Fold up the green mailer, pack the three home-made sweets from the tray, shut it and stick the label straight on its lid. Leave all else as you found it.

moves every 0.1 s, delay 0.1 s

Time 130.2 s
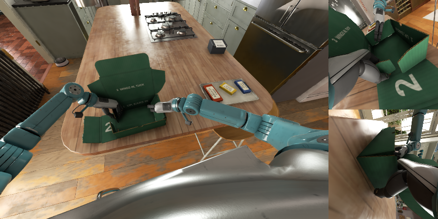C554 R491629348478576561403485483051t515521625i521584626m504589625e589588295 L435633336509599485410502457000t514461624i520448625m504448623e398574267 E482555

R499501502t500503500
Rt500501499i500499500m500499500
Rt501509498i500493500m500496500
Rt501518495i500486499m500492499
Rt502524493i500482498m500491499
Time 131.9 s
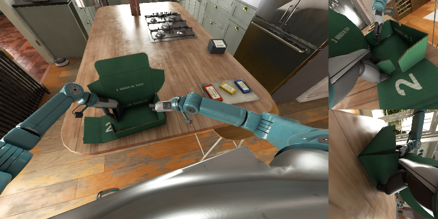C554 R492630350478576561403485483021t516537623i521570625m504575624e589587296 L435633336509598485410502457000t514461624i520448625m504448623e398574267 E482555

Rt502513496i500492499m500497500
Rt502517493i500489497m500495499
Rt502517493
R496504501t502518493i499491498m500496499
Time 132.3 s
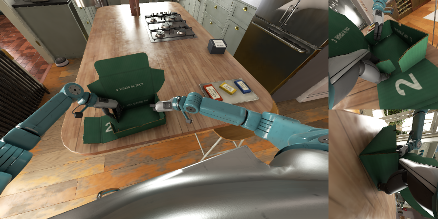C554 R492630351478576561403486482011t516541621i521564623m504571624e589587296 L434633336509598485410502457000t514461624i520448625m504448622e398574267 E482555

R495508500i499494499
R495509500m500498500
Rt503515494i500494498
hold
hold
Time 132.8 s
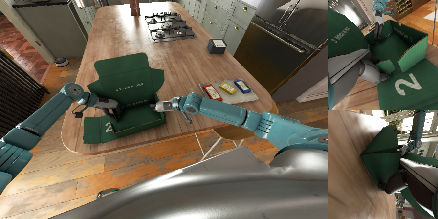C554 R492631351478576561403486483007t514542621i520561623m504568623e589587297 L434633336509598485410502457000t514461624i520448625m504448622e398574268 E482555

L499517493498501503500t501495499i500503499
R496508501 L498514491500500504500t500499500i500501500m500500501
L497511491502500504500t500501500i500499500m500499500
R498507500 L497508492503500504500t500502500i500498500m500498500
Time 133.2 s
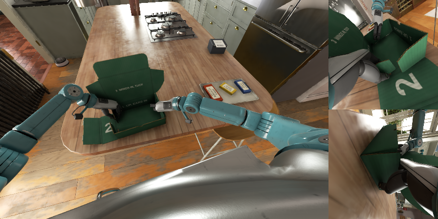C554 R492631351478576561403485483006t514543621i520562623m504568623e589587296 L434632335506599489411501455000t515461624i521447625m504447623e395575264 E482555

R499507500t503515494i500491497m500498499 L498507494t500503500i500497500m500498500
Rt503514495 Lt500504500i500497500m500498500
Ri500490497m500497500 Lt500510501i500491500m500492501
Lt500515501i500485500m500487501
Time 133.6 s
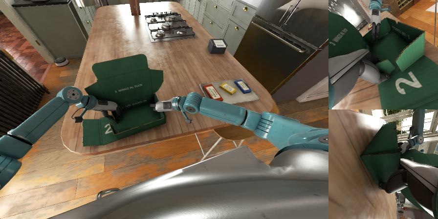C554 R492631351478577560403485483006t514545621i521562624m504568623e589587296 L434633334504600491411500455003t514462623i520444624m504443623e393575262 E482555

R500509500 Lt501517502i500483501m500489502
R500511500 L498504499t501514502i501489501
R500512500 L498493499501500501500t501516501i501489501m500489503
R500514500t504514494i500491497m500498499 L499481500502500502500t501520499i501487499m500483502e489490496
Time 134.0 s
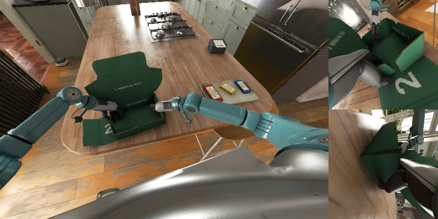C554 R492631351477576560403485483005t514545621i521562624m504568624e589587296 L434631333503600491411499455033t515478625i521428625m504432625e392575261 E482555

R500515500 L500470502503500502500t500515499i500489500m500483500e487486498
R501516500 L500468502503500502500t499508500i500492500
R501516500 L500468502503500501500
L498469501503499501500i500498500m500498500
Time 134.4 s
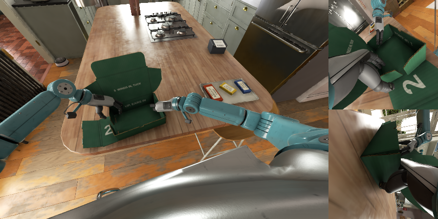C554 R492631351477576560403484483005t513545621i521563624m504568624e589587297 L434618334500600497411499455061t515492624i521416625m504415625e387569261 E482555

L486476494499495499500t500506500i500493500m500493500
L475484487494491497500t500507500i500492500m500493500
L468489484491489495500m500494500
L470490484492489495500
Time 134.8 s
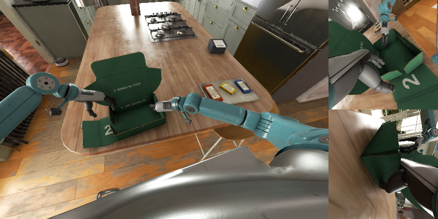C554 R492631351477576560403484483005t513545621i521563624m504568624e589587297 L425610329504600491416499446074t515498624i521408625m504409625e381566255 E482555

L481494491495493497500
L492499497
hold
hold
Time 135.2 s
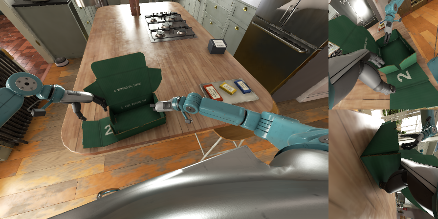C554 R492631351477576560403484483005t513545621i521563624m504568624e589587297 L420608325507599488419499441076t515499624i521408625m504408625e379564251 E482555

L500501502
hold
hold
L500501502
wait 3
R501512500t502507498i500495499m500499500 L492501493499493497500
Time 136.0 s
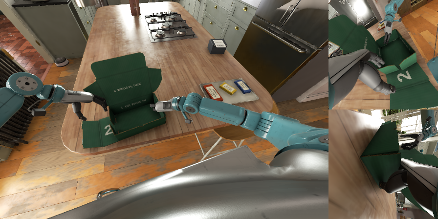C554 R492631351477576560403484483005t513545621i521563624m504568624e589587297 L421608326507599487419498441076t515499624i521408625m504408625e379564252 E482555

R501508500t500501500i500499500m500499500 L484501484498486495500
R501504500t500499500i500501500m500501500 L479501479497483494500
R501501501t500498500i500501500m500502500 L480500479497483494500
R501500501t501498500i500502500m500503500 L481500479497483494500e486489464
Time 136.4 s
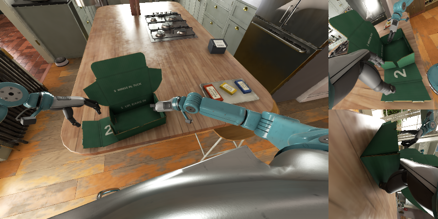C554 R492631350478577560403485482009t512544621i521565624m504570624e590587296 L414608317518598487434502425076t515499624i521408625m504408625e373563238 E482555

R501499500t500497500i500502500m500503500 L481500478498483494500
R500491500t500497500i500503500 L480500477498483495500
R499480500499500500500t500498500i500502500m500500499 L480501478497483495500
R497471501494499497500t501484503i500508501m500506501 L480502478497483494500
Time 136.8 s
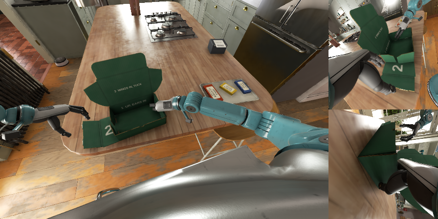C554 R492627350478577560403485482015t513540621i521568624m504572624e590585297 L406608308528595489455503411076t515499624i521408625m504408625e368558223 E482555

R494467501488498493500t502482503m500505501 L481505479497484494500
R492465501484498491500t502483502i500505500m500503501 L482510480498484494500
R490467499483498491500t501492501i500499500m500498500 L485516482498483495500
R478478491484502493500t501491500i500504500m500504500 L489522487497483495500
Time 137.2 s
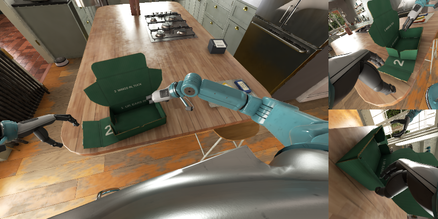C554 R489614350485589543402493482038t515522624i521574625m504576625e585578308 L399611300538592494479503402076t515499624i521408625m504408625e366551211 E482555

R465491484484506495500t500487501i500510501m500510501 L493526492497483494500
R458502481485509496500m500509500 L496529496498483494500
R460508482485509496500t500493500m500504500 L497530498498483495500
R470520486486509496500 L499530498497484495500
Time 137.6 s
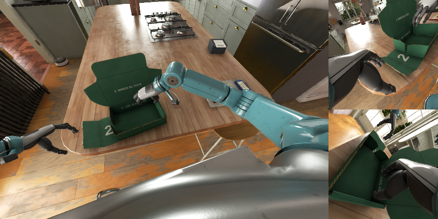C554 R474613342495597522400496494059t515510625i521583626m504585625e567579314 L397623298546589501503500400076t515499624i521408625m504408625e367552208 E482555

R480534490486509496500 L500527499498485495500
R490543495485510496500 L501517499499490497500
R496544497486509497500
R499534499492505498500 L500501500
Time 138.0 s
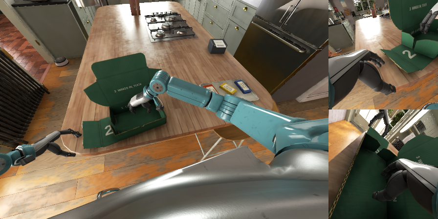C554 R469629338502600502400502507059t515510624i521584626m504584625e558584311 L397630298550586507518497402076t515499624i521408625m504408625e368555208 E482555

R500522499 L500500500500500500500
R500515500 L500500500
R503519500500500499500i500503499
R504520500i500505500
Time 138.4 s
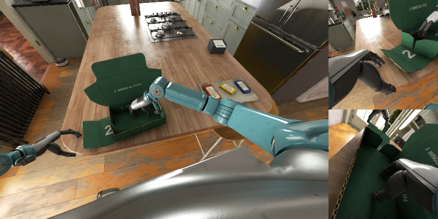C554 R467633339500600500400500509057t515510624i521580625m504583625e556586310 L397630298550586507518497402076t515499624i521408625m504408625e367555209 E482555

Ri500506500m500502501
Ri500507501
Ri500508501
Ri500509501m500503502
Ri500510501
Ri500511501m499504502
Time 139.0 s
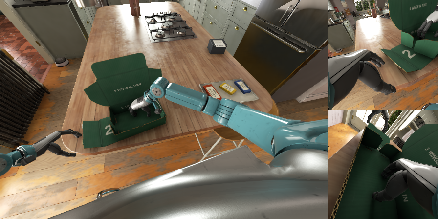C554 R467633339500600500400500509057t515509624i521580625m504583625e556586310 L397630298550586507518498402076t515499624i521408625m504408625e367555209 E482555

Rt500500501 L498500502
Ri499512500
Ri499513500 L498501502
Rm499504501
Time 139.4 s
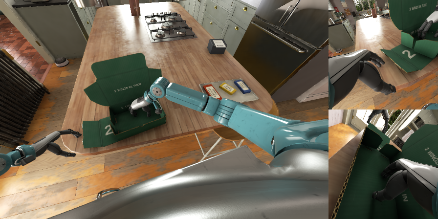C554 R468633339500600500400500508058t515510625i521582626m504583625e556586310 L397630298550586507518498402076t515499624i521408625m504408625e367555209 E482555

Rt501499500i500511499
hold
Rm500505501 L511503505
R504518500i500503500 L532507512
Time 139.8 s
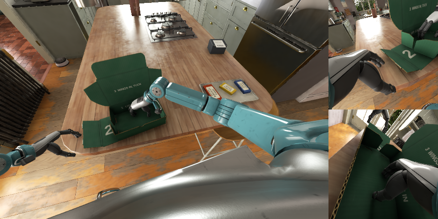C554 R467633339501600500400501508063t515509624i521592625m504582624e556586310 L397630298550586507518497402076t515499624i521408625m504408625e367556209 E482555

Rt501504500i500499500m500502501 L540507517
Rt500508500i500494501m500500501 L531505515
Rt500510500i500492501m500499501 L520504510
Ri500492501 L513503506
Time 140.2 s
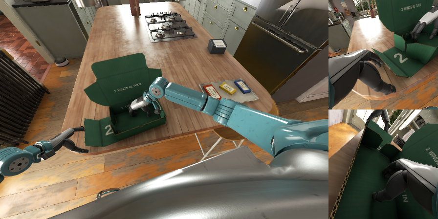C554 R467633339501600500400501509063t515509624i521592625m504582624e556586310 L410632303550586507518498402076t515499624i521408625m504408625e369562212 E482555

L510496505499501502500
L509485504498501503500
L510476506498501504500
L513472508498501505500i501500501
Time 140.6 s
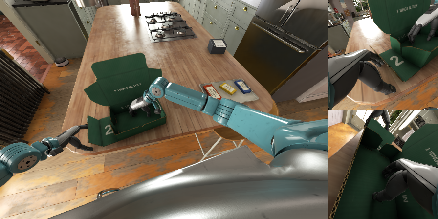C554 R467633339500600500400500509063t515508624i521591625m504581624e556586310 L415628305547588507518498402076t515499624i520408625m504408625e370564214 E482555

L518472511499501504500
L522474513499501503500e501504516
L526478515500501502500i503498500e503509521
L528483516500500502500
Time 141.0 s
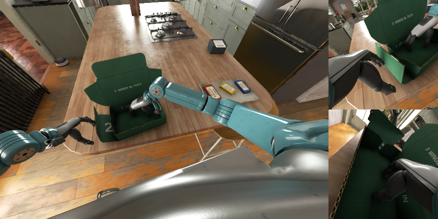C554 R467633339500600500400500509063t515508624i521591625m504581624e556586311 L422616309542591506518498402075t515499624i520410626m504408625e370565220 E482555

L528489516500503502500i503496499
L526493516501511502500
L523497517500516503500t501497500i500498499m500501500
L520500517499517502500t501493500i499503500m500503500
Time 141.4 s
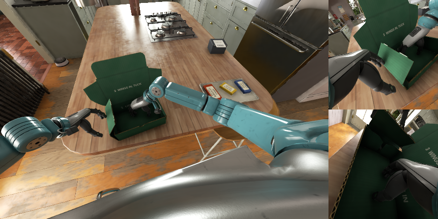C554 R467632339500600500400500509063t515508624i521591625m504582624e556586310 L433611314539592504510500400076t515499624i522408625m504408625e374570230 E482555

L515502514500517503500t501488501i499507501m500504500
L508503507503517503500t500499500i500502500m500502500
L503505502504515503500t500501500i500501500m500500501
L501506501503512503500t499504500
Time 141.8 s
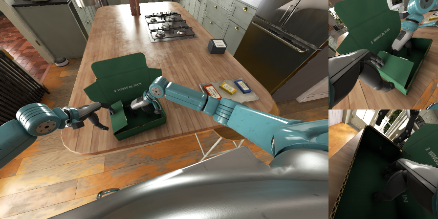C554 R467632339500600500400500509063t515508624i521591625m504582624e556586310 L437611318535593498489502401062t516490625i521413626m504413624e375570236 E482555

L501506502503510503500
L501506502502510502500t500501500
L502508503502511504500t500499500i500501500m501500501
L504511506502512508500t500493500i500505500m501501501
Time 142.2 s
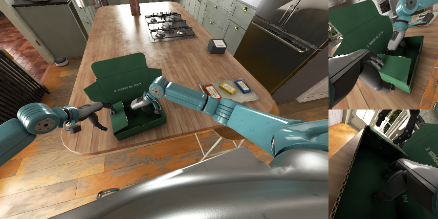C554 R467632339500600500400500509063t515508624i521591625m504582624e556586310 L437611319530595499472508404065t515494625i521412625m503415624e375569237 E482555

L506515507502513511500t501487500i500509500m501503501
L505517507502514511500t501478498i500515499m501505500
L502517506502513511500t501481497i500513499m500506500
L498517506503512512500t499505500i500498500m500499501
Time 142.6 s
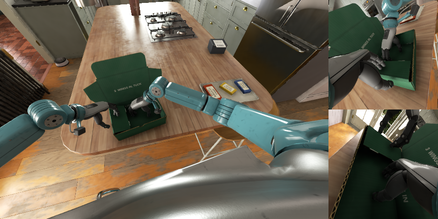C554 R467632339500600500400500509063t515508624i521591625m504582624e556586310 L439616322516599500453507412040t516478624i521425625m505421624e378570243 E482555

L496515504502509509500t499512501m499497502
L497510503501504505500t499513501m499496502
L498505502
Lt500501500
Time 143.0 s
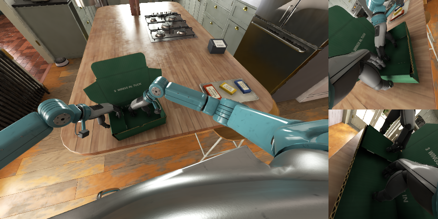C554 R467632339500600500400500509063t515508624i521591625m504582624e556586310 L438619323506600503444505417053t515488625i521420625m504419625e379571245 E482555

Lt500498500
L497504501500500501500t500496500i500502500
L496506503504503504500t500495500i500503500m500502500
L495509504510506507500t500493500i500504500
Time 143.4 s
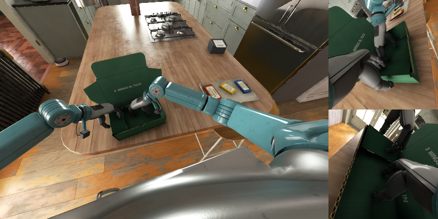C554 R467632339500600500400500509063t515508624i521591625m504582624e556586310 L438619323505600504443506418052t515486625i521421625m504419625e379571245 E482555

L495511504513508509500
L495511503513508510500m500502500
L495511503513508511500
L495511503514508510500
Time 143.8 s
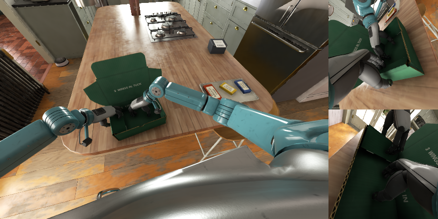C554 R467632339500600500400500509063t515508624i521591625m504582624e556586310 L437623325492597525431513429043t515480625i521424625m504420625e378573241 E482555

L495511503514507510500t500496499i500504499m500506499
L495511504514507510500t500495499i500504500
L495511504514508510500i500503500m500505500
L495511504513508510500t500497499i500502500m500503500
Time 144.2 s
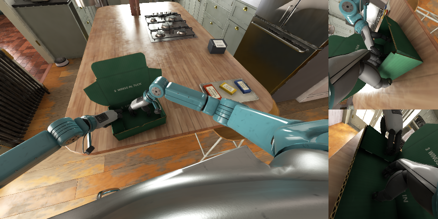C554 R467632339500600500400500509063t515508624i521591625m504582624e556586310 L436625327485589543423517439035t515477624i521429624m504425625e379575238 E482555

L495511504513508511500t500497500i500502500m500503500
L496511504513507510500t500496500i500503500m500503500
L495509504508504506500t500496500i499503500m500503500
L494506504t500495499i500505500m500503500
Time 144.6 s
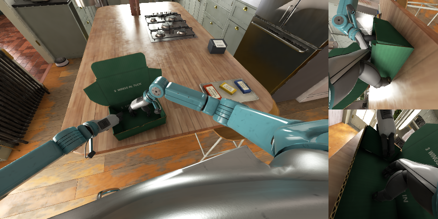C554 R467632339500600500400500509063t515508624i521591625m504582624e556586310 L435628328479576561414516451027t516472623i521432624m504429625e380579234 E482555

L494505505500500501500t500494499i500505500m500504500
L493505505t500493498i500505499m500504499
Lt501493498i499506499m500504499
L494504503t501494498i499506499m500503499
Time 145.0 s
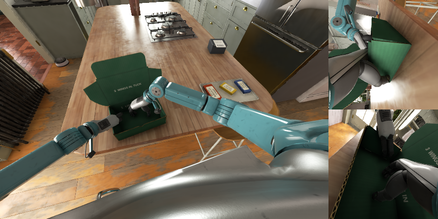C554 R467632339500600500400500509063t515509624i521591625m504582624e556586311 L434629329480576562414516452017t516466622i521436624m505433624e380578234 E482555

L495508503t501494499m500503500
L495511503t501493499i500507499m500503500
L495511502t501492498i500506499m500503499
Lt502490497i500506499m500503499
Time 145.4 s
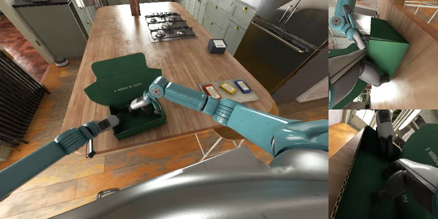C554 R467632339500600500400500509063t515509624i521591625m504582624e556586311 L434630329480576562414516452010t514464622i521441623m505437624e380579234 E482555

Lt503490497i500506499m500504499
Lt503489497i500506499
L496510503t503488497i500506499m500503500
L496511503t504486496i499506498m500504499
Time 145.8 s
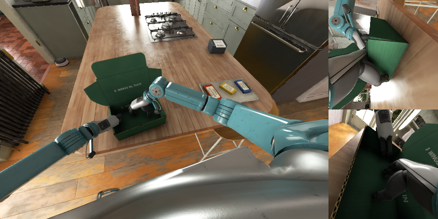C554 R467632339500600500400500509063t515509624i521591625m504582624e556586311 L434630329479576562414516452005t514462621i521444623m505439623e380579234 E482555

L497513503t503486496i499507498m500504499
L497514503t503485495i500508498
L496516503t504484494i500508497
L496517504m500504499
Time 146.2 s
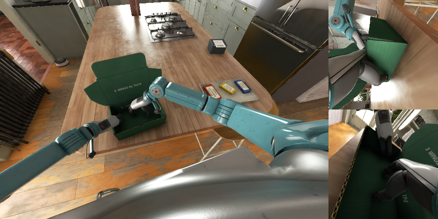C554 R467632340500600500400500509063t514509624i521591625m504582624e556586311 L434630329479576562414516452004t513462622i521445623m504440623e380579234 E482555

L496517503
hold
hold
Rt501511499i500492500m500499500 L496518503
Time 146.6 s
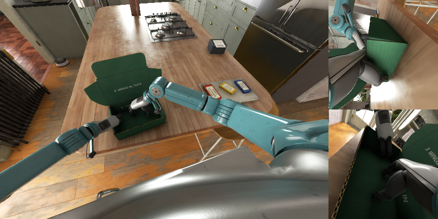C554 R467632340500600500400500509063t514509624i521591625m504582624e556586311 L434630330479576562414516451004t512462621i520445623m504441624e380580234 E482555

L496520503
L496521503
Rt501510500m500499501 L496522504
Rt501507500
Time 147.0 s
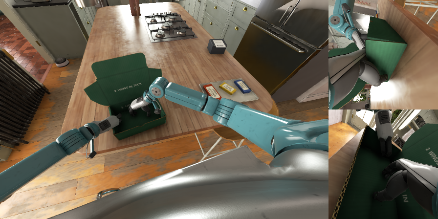C554 R467632340500600500400500509059t514512624i521590625m504582624e556586311 L434631330479576562414516451004t511462621i520445622m504441624e381580235 E482555

Rt501503501i500494501m500500501
Rt500501501
Rt500499501m500502501 L495521501
Ri501498500 L495521500500500501500
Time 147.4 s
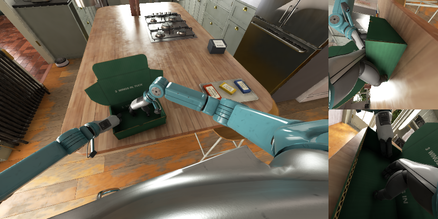C554 R467632340500600500400500509056t515513624i520587625m504581625e556586311 L434631330479576562414516451004t511461621i520444623m504440624e381580235 E482555

Rt500498500m500503501
hold
Rt500497500
Ri501499501 L495518501t503492498i500504499m500502499
L495512500t501500500i500501500m500501500
